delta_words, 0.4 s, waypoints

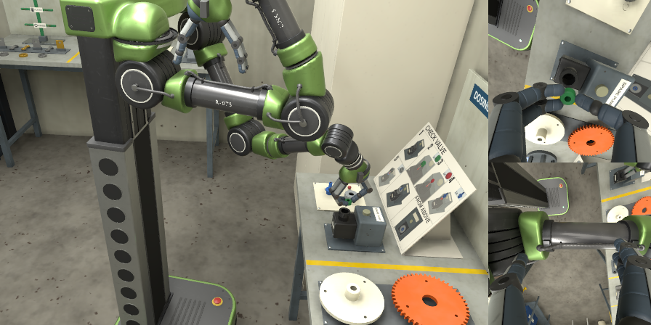R -64 312 903, 0 100 0, 98 0 -20, 126, tips 0 -75 146, 12 74 147, -12 74 147. L 345 803 1059, 0 100 0, 98 0 22, 14, tips 0 16 129, 12 -15 131, -12 -15 131. Base. Camera 1802, 2 53 85, 100 -3 0

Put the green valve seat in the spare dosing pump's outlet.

R right 0t500500500 L left 2 down 27 away 8 tipleft 2 close 2t500499500i500501500m500501500 B500500500
